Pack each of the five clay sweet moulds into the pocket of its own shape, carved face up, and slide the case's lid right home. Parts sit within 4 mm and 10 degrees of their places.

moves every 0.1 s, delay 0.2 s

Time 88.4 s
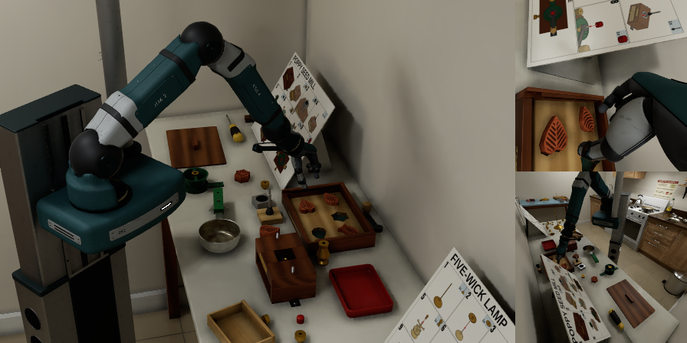C530 R532781722522597487554499584034t515513624i515580625m506544574e466660668

R447503541506502509500
R447505538506502509500
R449508534505501508500
R453509530504501508500
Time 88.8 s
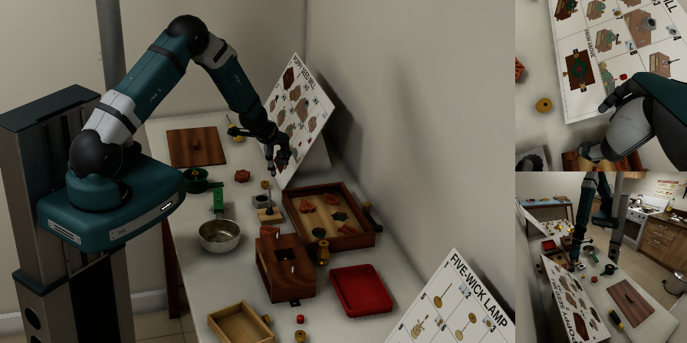C530 R511782740510599496556498583034t515513624i515580625m506544574e458659677

R462508522503501506500
R474505515502501504500
R486503507
R494501503500500501500
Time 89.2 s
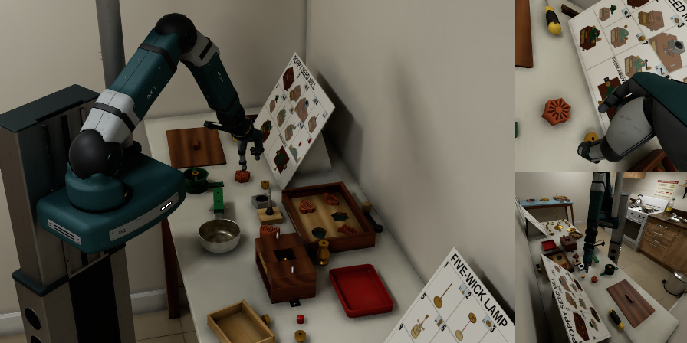C530 R492785752499600501557500582034t515513624i515580625m506544574e451661683

hold
hold
R500509508
R499519516501499500500
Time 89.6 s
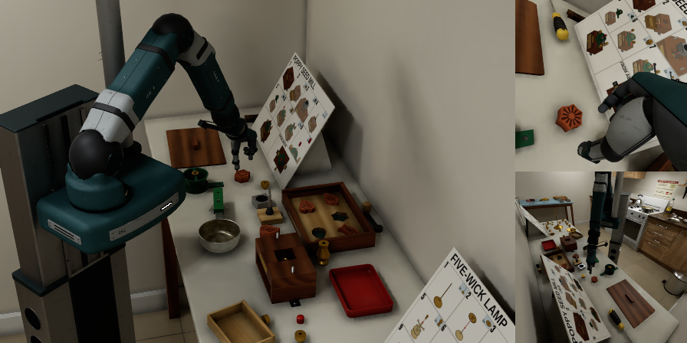C530 R488786754497600502557500582034t515513624i515580625m506544574e449661685

R499527519
R498529517501499500500
R498525510
R499517503
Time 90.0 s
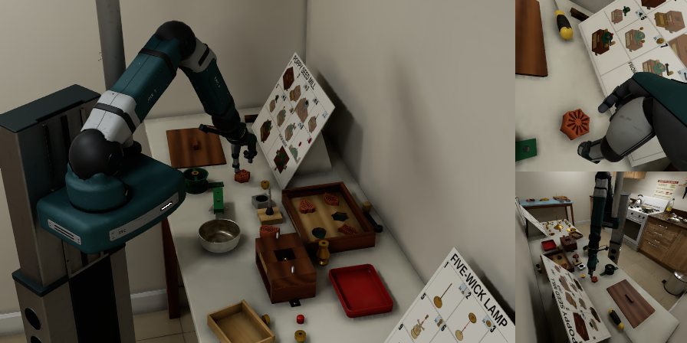C530 R488793760496600502557500582034t515513624i515580625m506544574e450668689

R500509500500500500500
hold
hold
hold
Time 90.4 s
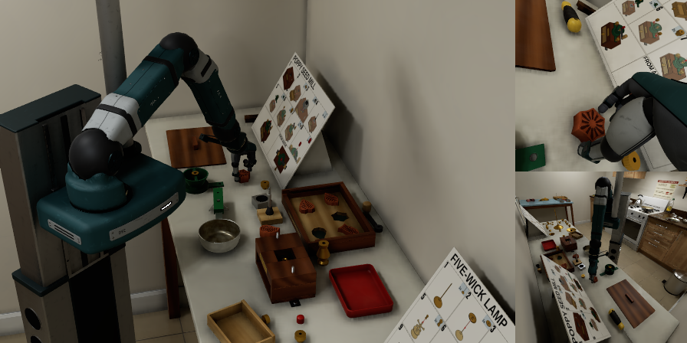C530 R487801762496600503556500583034t515513624i515580625m506544574e451676692

hold
Rt500505500i500495500
hold
Rt500505500i500495500
Rt500504500i500495500
Rt500504500i500495500
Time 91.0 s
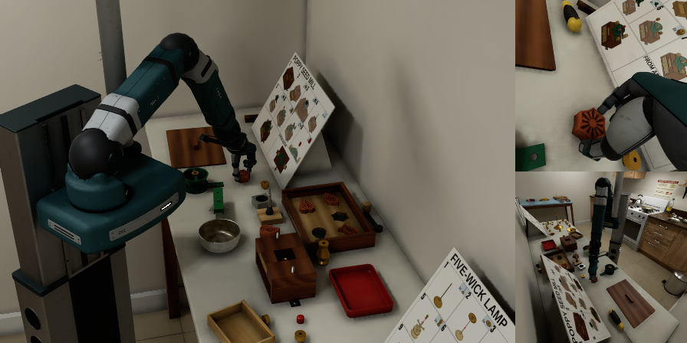C530 R487801762496600503556500583027t515517625i515576626m506544574e451676692

Rt500504500i500494500
Rt500502499i500497499
Rt500503499i500497499m500500498
R500500500501501500500m500500497
R500499499502505503500m500500497
R501499498504509505500m500500497
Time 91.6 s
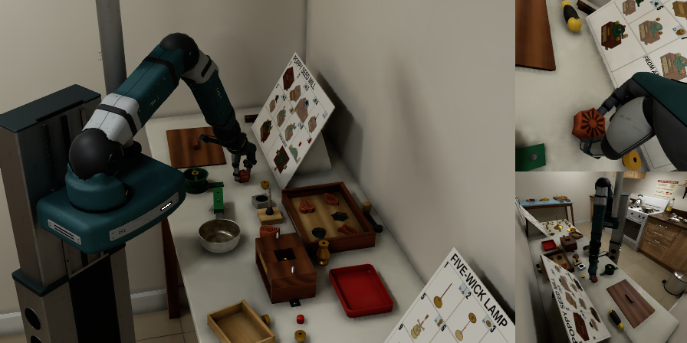C530 R487801762496600503556500583024t515519624i515573625m506544574e451676692

R501499499505510506500
R501500499504509505500
R500500499502505503500
R500500499
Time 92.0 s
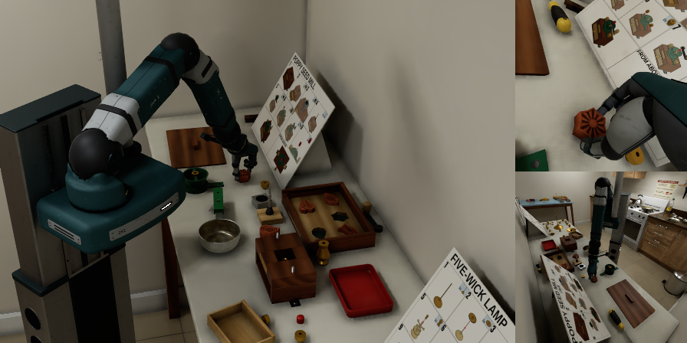C530 R488801762491599508565500576024t515519624i515573625m506544570e452676692

hold
hold
R501487498t501507499i501493499
R503474493500501500500t501513498i502487498m500500498
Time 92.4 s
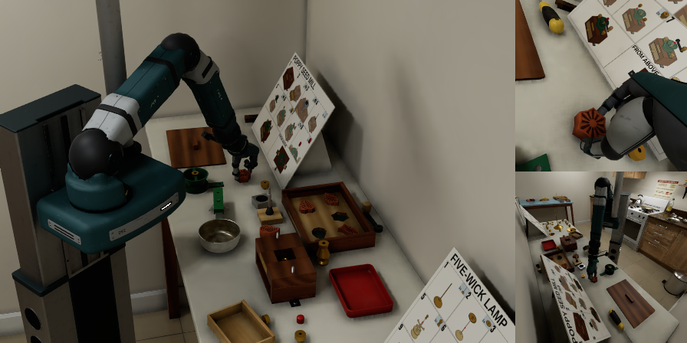C530 R488801762488599511568500573024t515519624i515573625m506544570e452676692

R509465479500503500500t501518497i502482496m500500497
R517462465500505499500m500500497
R526462457499507499500t501519496i502481495m500500497
R532464454498509500500m500500497
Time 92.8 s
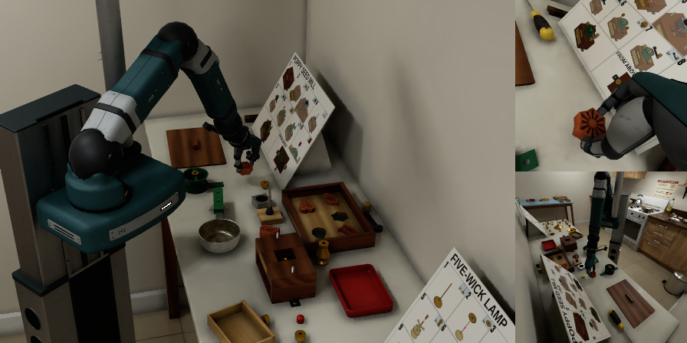C530 R490790756489599511570500571022t515520624i515571625m506544568e452667687

R538472453498510500500
R544480453499510499500t502519496m500501498
R549490454498511499500
R552498455498511500500
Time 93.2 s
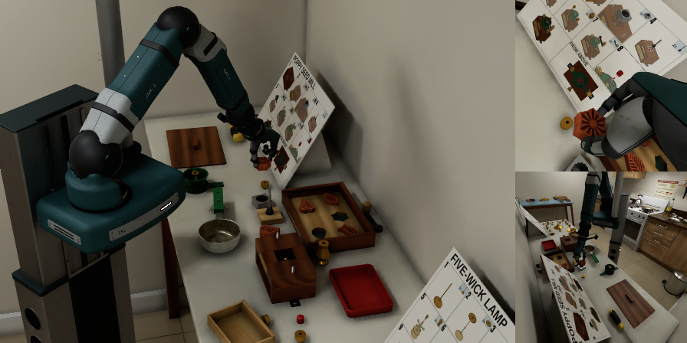C530 R505776737492599511579500561022t515521624i515571625m506544564e454653674

R555505458498511499500
R556510460498510499500
R557516462499510499500
R555522466499509499500
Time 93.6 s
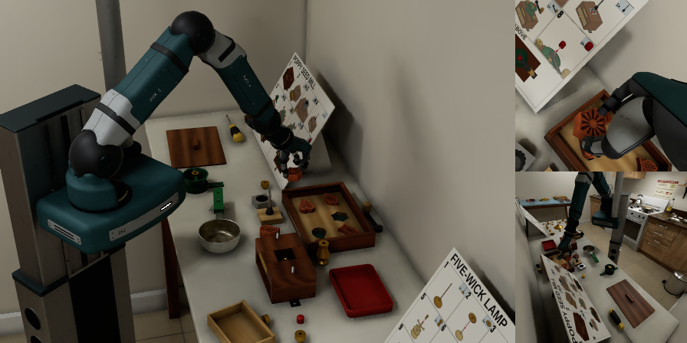C530 R527776720494599510588500548023t515521624i515571625m506545563e463653665

R553525471499507499500
R547526477499506499500
R532525485500504499500
R516522492500502499500
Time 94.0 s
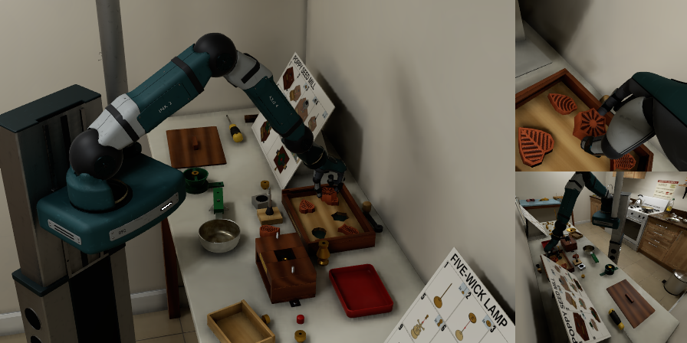C530 R549785707496599509593501537022t515521624i515571625m506545563e475664661

R505513496
R501504498
hold
hold
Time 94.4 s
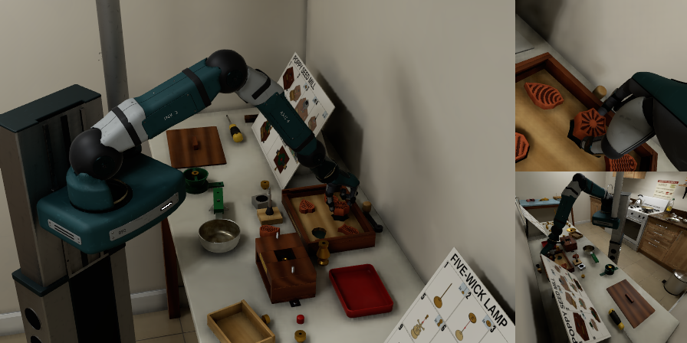C530 R555793704496600509594501534022t515521624i515571625m506545563e481673660

hold
R500505500501502500500
R500510500502504501500
R500511500502503501500
R500509500
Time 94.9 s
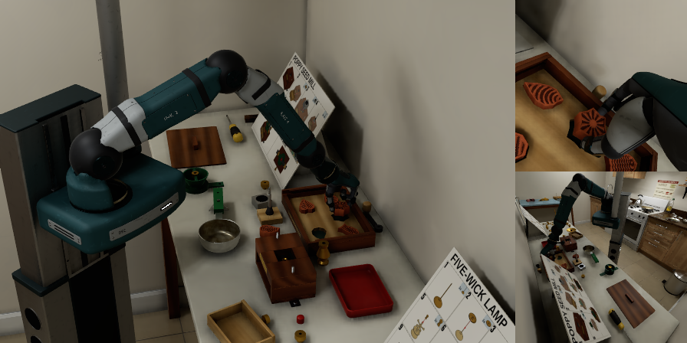C530 R555794704496599510594500534022t515521624i515571625m506545563e481674660

R500507499
R500506499
R500504500
R500502500
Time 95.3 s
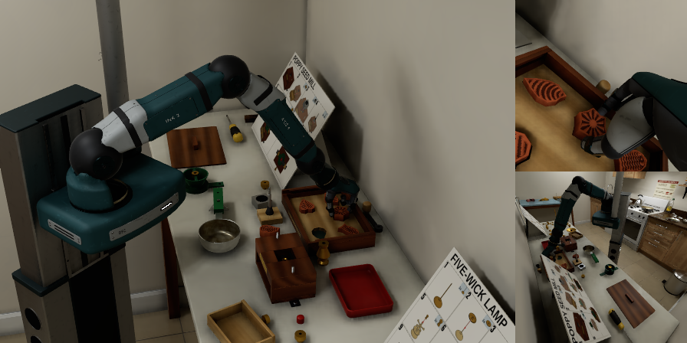C530 R556798704496599511595500531022t515521624i515571625m506545563e482677660

hold
hold
Rt501510498i501491498
R499500500t499500500i499500500
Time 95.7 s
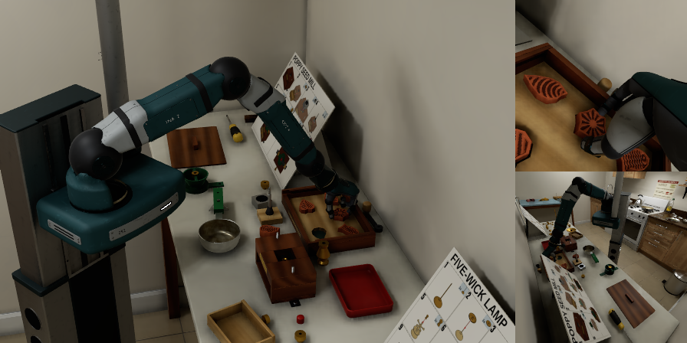C530 R555799704496599512595500531023t515520624i515571625m506545563e482678660

Rt500498500i500502500
Rt500496500i500504500
hold
Rt500498500
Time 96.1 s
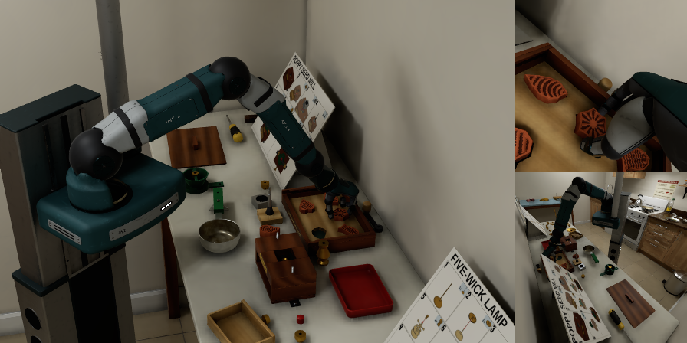C530 R555799704496599512595500531025t515519624i515573625m506545563e482678660

hold
hold
R501494500i500503500
R500487500
R497482500499499500500i500504500
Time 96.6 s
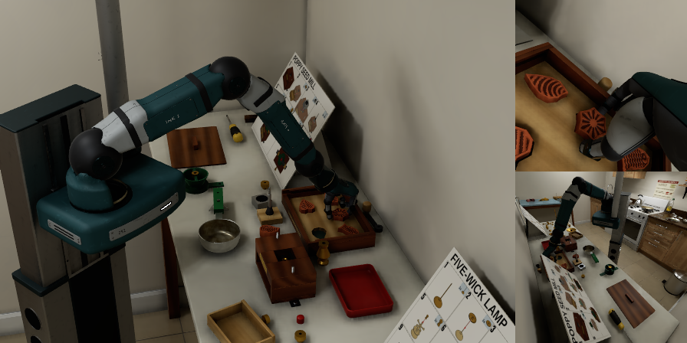C530 R555799704496599512595500531028t514516624i515573625m506545563e482678660

R491481499498497499500i500501500m500499503
R478485496496493498500t500501500m500499506
R465489494494489496500m500499507
R450491490491483494500t501501500m500500506
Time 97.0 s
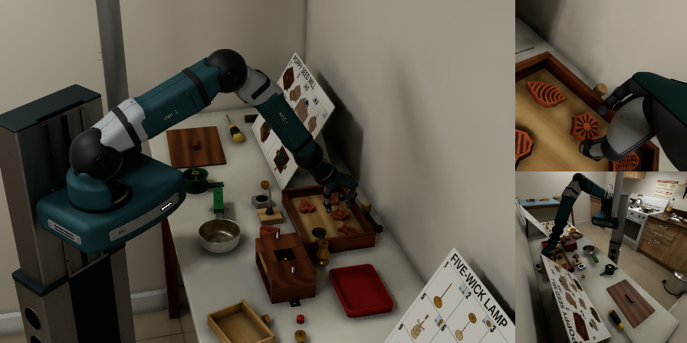C530 R554792704497599510594500533030t514516624i515577625m506544564e480672660

R439492487489478492500m500500505
R433494483488476491500
R432496481488476490500
R435497479488477490500m500500501
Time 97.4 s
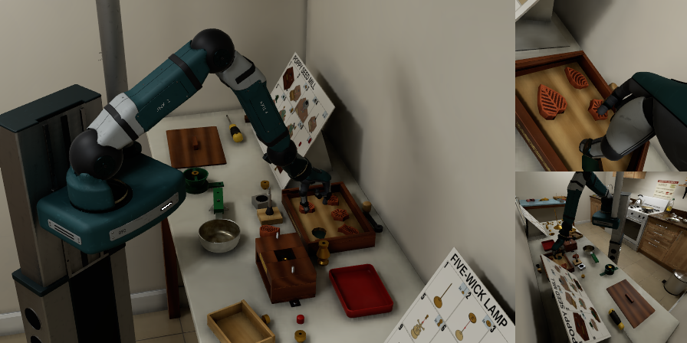C530 R534788699505600498584497555028t515517624i515576625m506543572e472659659

R441497479488478491500
R454498483490483493500
R469499488494488496500
R485499494497494498500
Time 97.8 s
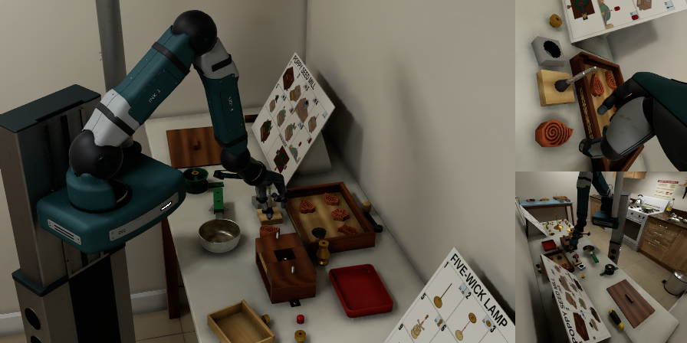C530 R508786689523596486560497580028t515517624i515576625m506543574e464650659

hold
hold
hold
R503510504497494495500t500499500i500501500
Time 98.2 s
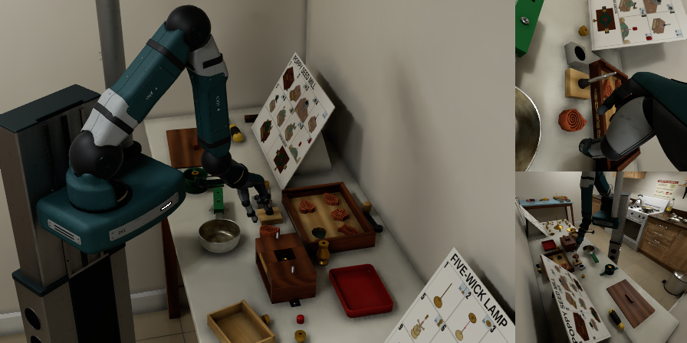C530 R500785686530594483551499586028t515517624i515576625m506543574e461648660

R505520508495487490500
R506529510494485487500
R506532509495486487500i500501500
R503527505497492492500
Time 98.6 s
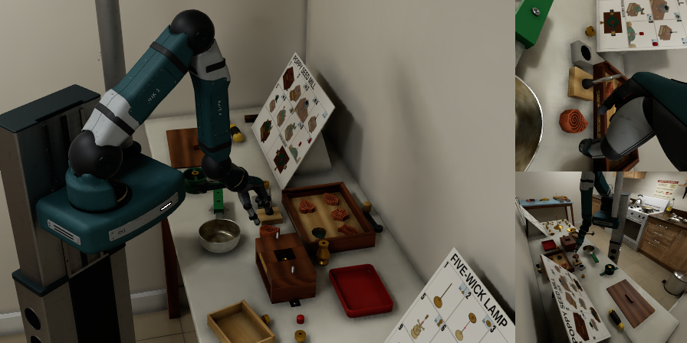C530 R501789687537591483542500591029t515517624i515577625m506543574e464652663

R501518502499497497500
R500509501
R499503500
hold
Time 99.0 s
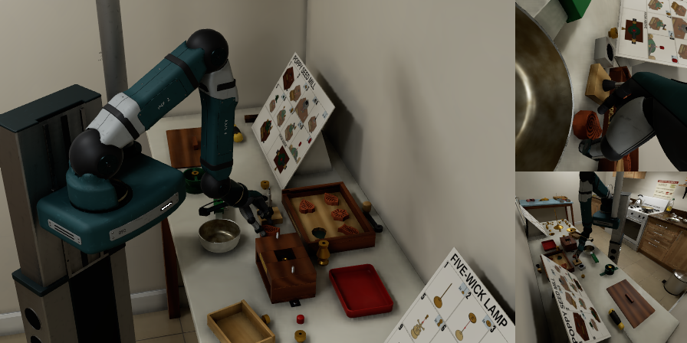C530 R504800690550585484530500595030t515516624i515578625m506543574e470665669

hold
Rt500505500i500495500
hold
Rt500505500i500495500
Rt500504500i500495500
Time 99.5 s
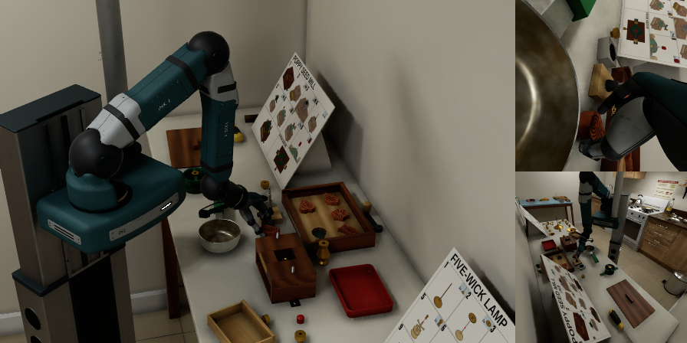C530 R503801690551585484530500595028t515517624i515577625m506543574e471666669

Rt500504500i500495500
Rt500501500i500495500
Rt500504499
Rt500509498i501491498m500500497
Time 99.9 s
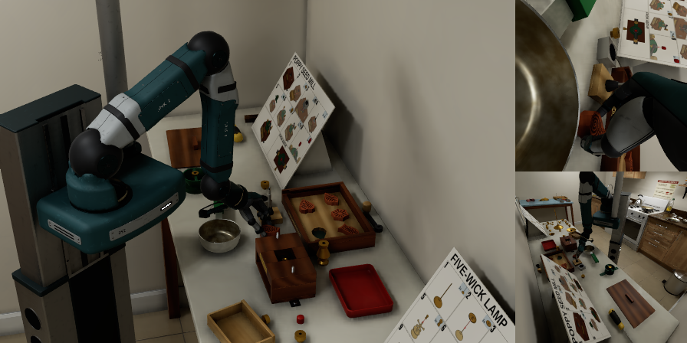C530 R503801690551585484530500595021t515522625i515571626m506543574e471666669

R499498500t501514497i502488497
R495489501500499500500m500500497
R489478505500497500500t501514497i502487497m500500497
R478469513500494500500m500500497
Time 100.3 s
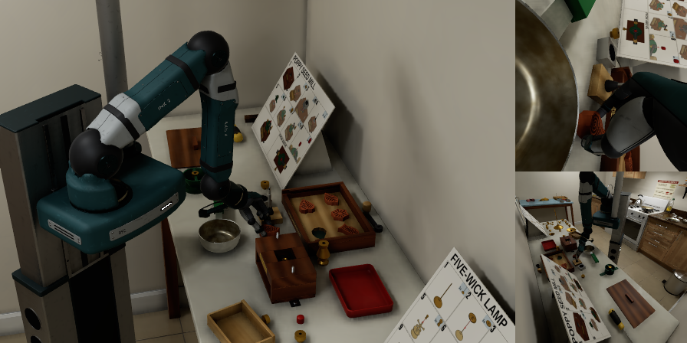C530 R503800690551585484530500595019t515523624i516570625m506543572e471666669

R470465524500490500500m500500497
R470468538500488500500
R476477550500487500500m500500497
R483495558500487501500
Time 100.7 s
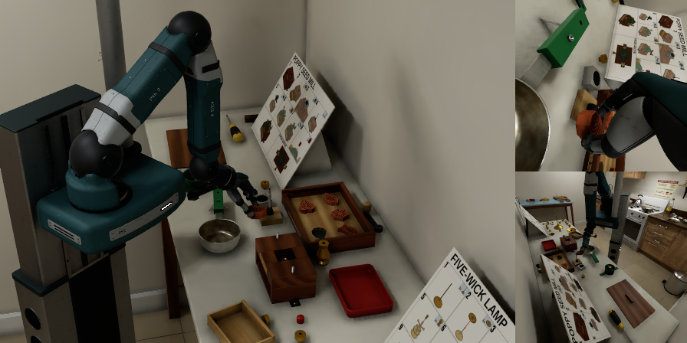C530 R493787698552585490519500598019t515523624i516570626m506544568e461654669

R488512561500489501500m500500497
R491522562500490500500
R493525562500491500500
R494525558501492500500m500501498
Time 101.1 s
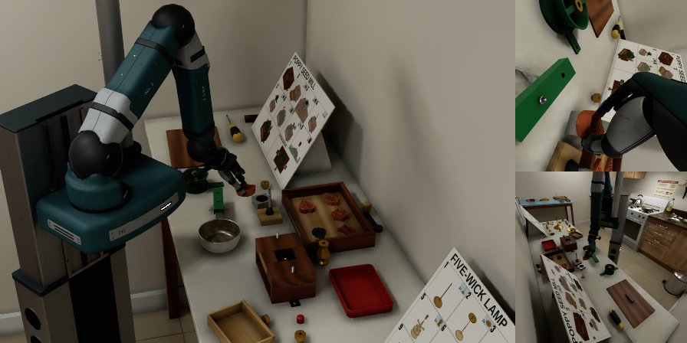C530 R487787722553585499502500600019t515523624i516570626m506544565e451653676

R496523552501494500500
R497521536501496500500
R498519520
R498512508
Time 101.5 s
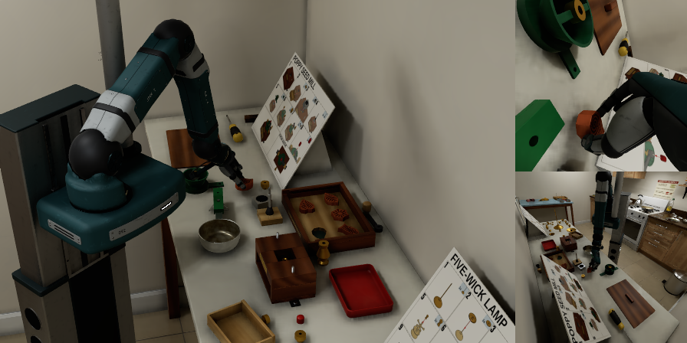C530 R486797745553585504492500600019t515523624i516570626m506544563e449666688

hold
hold
hold
R500499501500504505500t502512498i501488497
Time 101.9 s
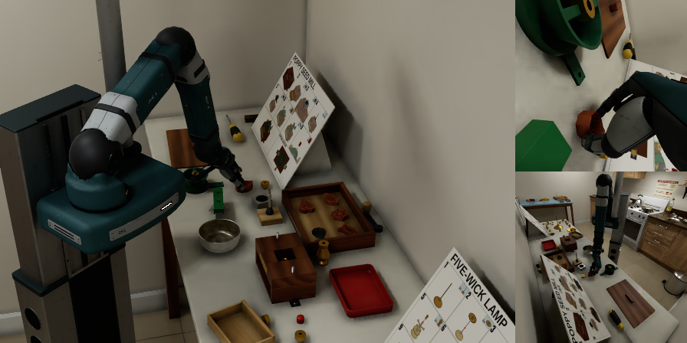C530 R486801748553585505491500600019t515523624i516570626m506545563e449671691

R502499501500509511500t501510499i500490498
R503498501500515516500t501508499i500492499
R504498501501520520500t501507499i500494499m500500501
R504499501503525521500t501506499
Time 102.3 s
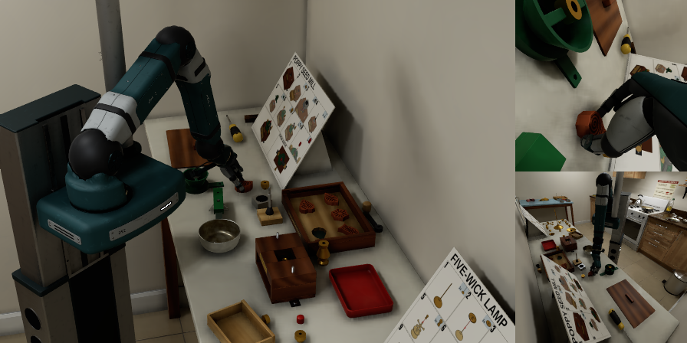C530 R486801748544590501500499600020t515523625i515570625m506545563e450671691

R504499500505527521500t501505499i501494499m500500502
R504499499507528520500i501495499m500500503
R504499498509528518500
R504500497511528517500t500505499m500500502
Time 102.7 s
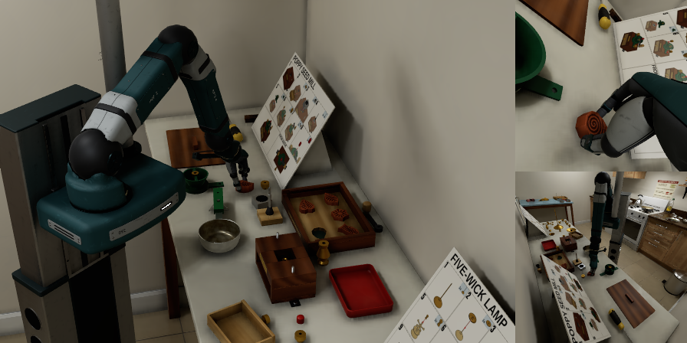C530 R486801748513599495537500593020t516522625i515570626m506544564e451670689

R503500497513529516500t500504499m500499502
R502501496515528515500
R502501496516527514500i500496499
R501501495517524512500m500500501
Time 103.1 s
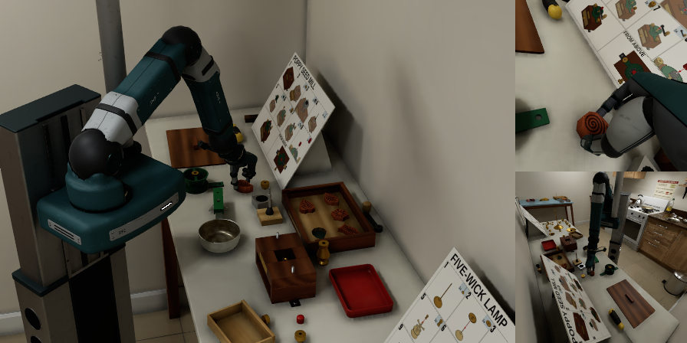C530 R487801748489599513572499569020t516522624i515570626m506544567e453670688

R501501496517520509500
R500501497514515507500
R500501498510510505500m500500501
R500501499505505502500
